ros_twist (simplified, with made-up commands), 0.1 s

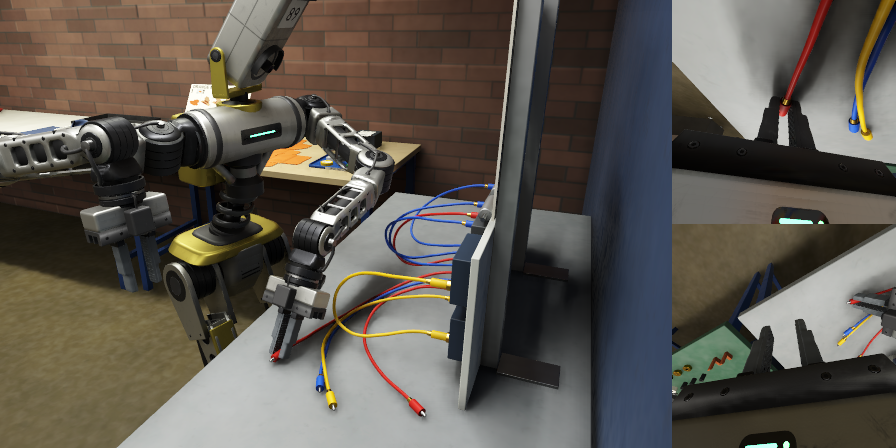R 313 -431 206, 14 1 -99, 0 100 1, 28. L 404 -246 19, 4 -50 -87, 100 8 0, 13. Base. Camera 993 -767 569, -61 70 -37, 76 65 -1

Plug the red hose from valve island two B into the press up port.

right_twist: {linear: {x: 0.000, y: 0.000, z: 0.000}, angular: {x: 0.00, y: 0.00, z: 0.00}}
right_gripper: {position: 0.028}
left_twist: {linear: {x: -0.016, y: 0.067, z: 0.136}, angular: {x: 0.11, y: 0.09, z: 0.41}}
left_gripper: {position: 0.000}
cmd_vel: {linear: {x: 0.000, y: 0.000}, angular: {z: 0.00}}
